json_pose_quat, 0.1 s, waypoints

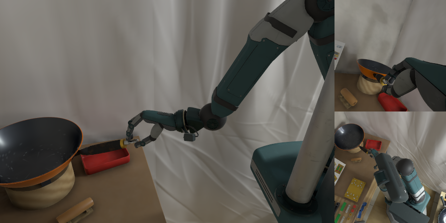R 173 544 1007, -8 66 -75, 51 67 54, 14, tips 15 32 124, 24 61 125, 6 62 125. Base. Camera -425 505 1468, 85 -8 -52, -9 -100 1
{"arm": {"position": [0.173, 0.544, 1.007], "rotation": [0.128, -0.233, -0.906, -0.329], "gripper": 0.014, "thumb": [0.015, 0.032, 0.124], "index": [0.024, 0.061, 0.125], "middle": [0.006, 0.062, 0.125]}, "base": [0.000, 0.000, 0.000]}

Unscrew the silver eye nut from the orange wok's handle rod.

{"arm": {"position": [0.171, 0.545, 1.008], "rotation": [-0.114, -0.049, -0.942, -0.313], "gripper": 0.009, "thumb": [0.015, 0.037, 0.123], "index": [0.024, 0.059, 0.125], "middle": [0.006, 0.060, 0.124]}, "base": [0.000, 0.000, 0.001]}
